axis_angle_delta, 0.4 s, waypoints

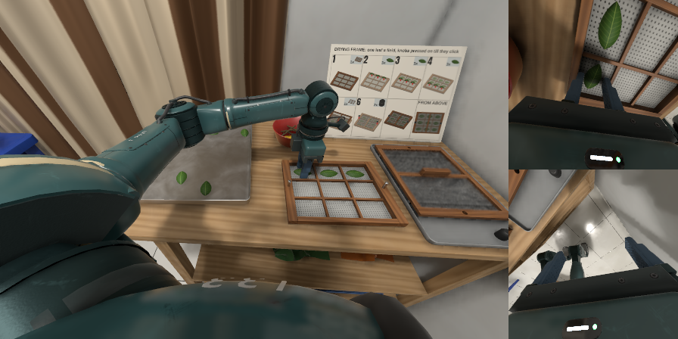R 418 -360 129, 0 0 -100, 0 -100 0, 110. L 513 137 20, 0 0 -100, -84 -55 0, 34. Base. Head 32 44. Camera 99 43 406, 61 38 -70, 53 -85 0

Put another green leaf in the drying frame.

right position: 0.0 0.0 0.0
left position: 0.0 1.6 3.3; rotation: -0.63 -0.49 0.60 0.1
base: 0.0 0.0 0.0
head: -0.2 0.0
